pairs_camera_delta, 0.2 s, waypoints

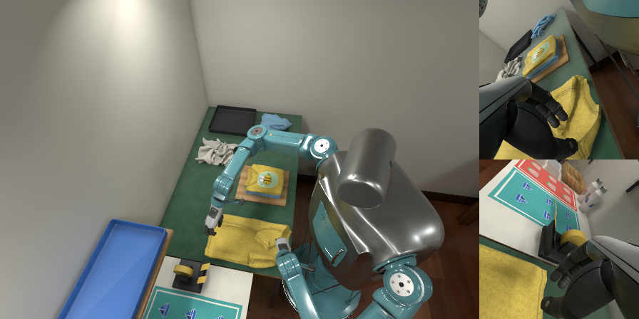R -100 301 1144, 5 62 78, -57 66 -49, 24, tips 15 27 124, 21 66 125, 4 66 125. L 176 390 1087, 5 61 79, 12 78 -61, 28, tips 15 -26 124, 21 -68 125, 4 -69 125. Base. Camera 1195, -5 -62 -78

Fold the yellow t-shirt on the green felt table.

R: position x=-9 y=+17 z=-5 rotation rx=-0.1 ry=-0.2 rz=-0.2 grip=+1 thumb thumb_x=+0 thumb_y=+0 thumb_z=+0 index index_x=+0 index_y=+0 index_z=+0 middle middle_x=+0 middle_y=-1 middle_z=+0 | L: position x=-31 y=-2 z=-12 rotation rx=-0.9 ry=-4.1 rz=-5.0 grip=+1 thumb thumb_x=+0 thumb_y=+0 thumb_z=+0 middle middle_x=+0 middle_y=+1 middle_z=+0 | base forward=+0 left=+0 turn_left=+0.0
